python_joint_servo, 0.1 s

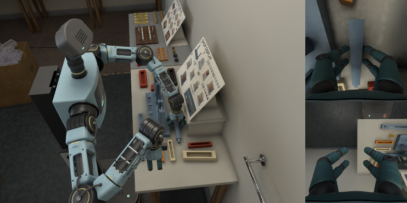R joints 16 79 1 132 94 -110 -47, 341 -330 311, 0 0 -100, -1 100 0, 36, tips 19 -26 131, 19 26 131, -19 26 131, -19 -26 131. L joints 82 11 -124 69 93 -53 -122, 507 64 22, 5 -1 -100, 100 -3 5, 36, tips 19 26 131, 19 -26 131, -19 -26 131, -19 26 131. Torso joints 780. Base. Camera 327 -800 1180, 3 68 -73, 100 -9 -4
right.servo_j([0.286, 1.377, 0.019, 2.296, 1.632, -1.921, -0.815])
right.gripper.move(0.036)
right.move_thumb(0.019, -0.026, 0.131)
right.move_index(0.019, 0.026, 0.131)
right.move_middle(-0.019, 0.026, 0.131)
right.move_ring(-0.019, -0.026, 0.131)
left.servo_j([1.440, 0.189, -2.157, 1.202, 1.626, -0.923, -2.127])
left.gripper.move(0.036)
left.move_thumb(0.019, 0.026, 0.131)
left.move_index(0.019, -0.026, 0.131)
left.move_middle(-0.019, -0.026, 0.131)
left.move_ring(-0.019, 0.026, 0.131)
torso.move(0.780)
base.move(0.000, 0.000, 0.000)

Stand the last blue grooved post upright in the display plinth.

right.servo_j([0.283, 1.377, 0.022, 2.296, 1.633, -1.921, -0.816])
right.move_ring(-0.019, -0.027, 0.131)
left.servo_j([1.437, 0.187, -2.157, 1.196, 1.626, -0.922, -2.131])
left.move_thumb(0.019, 0.027, 0.131)
left.move_ring(-0.019, 0.027, 0.131)
